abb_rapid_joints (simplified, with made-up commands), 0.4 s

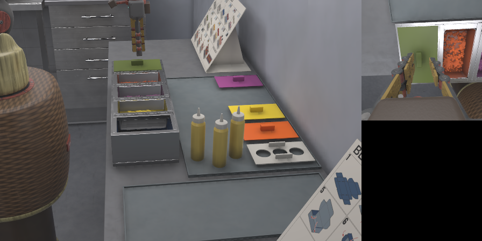R joints -47 13 35 91 -1 39 46, 412 410 174, 3 1 -100, 4 -100 -1, 34. Torso joints 355. Base. Camera 424 -1225 749, 8 88 -47, 100 -8 1
MoveAbsJ [-47.3,13.2,35.3,90.8,-1.3,38.9,45.9], v10, fine, tool0;
g_MoveTo 34.4;
Set_torso [354.6];
Set_base [0.0,0.0,0.0];

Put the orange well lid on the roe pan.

MoveAbsJ [-37.5,14.2,34.2,89.1,-0.9,40.8,35.8], v300, fine, tool0;
Set_base [0.0,-0.1,0.0];
